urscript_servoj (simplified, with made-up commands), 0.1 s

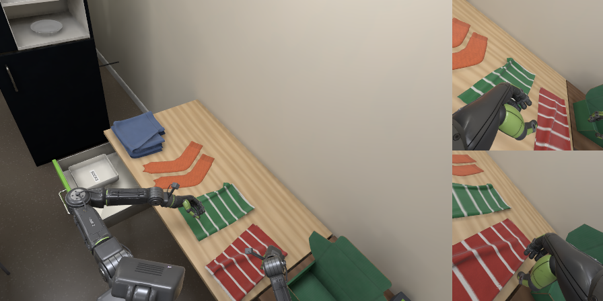R joints 84 37 -73 103 64 -75 47, 534 -82 979, -3 6 -100, 94 33 0, 37, tips 15 21 124, 21 73 125, 4 72 125, -12 73 121, -28 75 109. L joints -6 91 2 123 89 -29 90, 457 257 1003, 23 -88 -42, -86 -38 33, 32, tips 15 -23 124, 21 -70 125, 4 -70 125, -13 -70 122, -27 -73 109. Torso joints 369. Base. Camera -93 -260 2217, 54 44 -72, 72 -68 14
right: servoj([1.4611, 0.6411, -1.2742, 1.7895, 1.1193, -1.3140, 0.8158])
right: rq_move(157)
right: set_thumb([0.015, 0.021, 0.124])
right: set_index([0.021, 0.073, 0.125])
right: set_middle([0.004, 0.072, 0.125])
right: set_ring([-0.012, 0.073, 0.121])
right: set_little([-0.028, 0.075, 0.109])
left: servoj([-0.1030, 1.5820, 0.0291, 2.1553, 1.5506, -0.4996, 1.5696])
left: rq_move(171)
left: set_thumb([0.015, -0.023, 0.124])
left: set_index([0.021, -0.070, 0.125])
left: set_middle([0.004, -0.070, 0.125])
left: set_ring([-0.013, -0.070, 0.122])
left: set_little([-0.027, -0.073, 0.109])
set_torso([0.369])
set_base([0.000, 0.000, 0.0000])

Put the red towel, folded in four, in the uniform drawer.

right: rq_move(158)
right: set_thumb([0.015, 0.020, 0.124])
right: set_index([0.021, 0.074, 0.125])
right: set_little([-0.027, 0.074, 0.109])
left: servoj([0.0541, 1.3921, -0.1567, 2.1064, 1.4363, -0.4210, 1.4814])
left: set_middle([0.004, -0.069, 0.125])
left: set_little([-0.028, -0.073, 0.109])
set_base([0.000, 0.000, -0.0001])
